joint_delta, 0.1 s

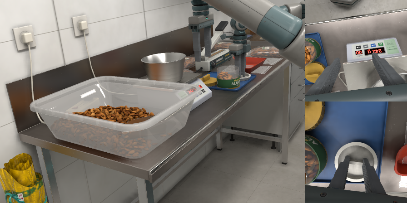R joints 98 26 -98 87 -82 85 -129, 667 -119 19, 0 0 -100, 16 -99 0, 31. L joints 135 33 -126 98 -54 79 67, 590 211 196, 0 0 -100, -29 96 0, 79. Torso joints 585. Base. Camera -396 1210 508, 76 -56 -33, -61 -78 -10

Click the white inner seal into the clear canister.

R507500503499506507499470 B500500500
